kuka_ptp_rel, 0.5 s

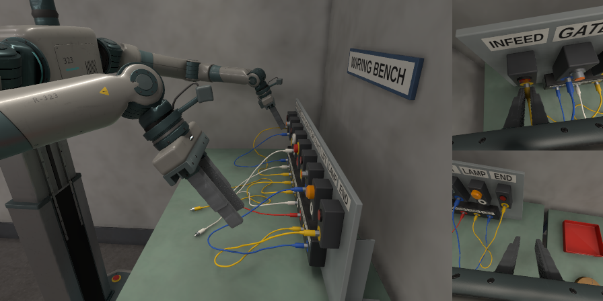R joints 72 71 -72 123 58 -72 54, 622 -390 320, 57 1 -82, 2 -100 0, 34. L joints 65 57 -70 82 64 -61 28, 762 479 204, 48 1 -88, 2 -100 0, 12. Torso joints 859. Base. Camera 667 -794 607, -13 91 -38, 99 12 -3

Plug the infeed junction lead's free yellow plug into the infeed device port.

R: PTP_REL {A1 0.01, A2 0.08, A3 0.01, A4 0.15, A5 -0.02, A6 -0.02, A7 0.07}
L: PTP_REL {A1 -0.02, A2 0.03, A3 0.08, A4 -0.03, A5 0.28, A6 0.01, A7 -0.09}
L: GRIP(34.1)
SET_base({forward -0.3, left -0.1, turn_left 0.05})
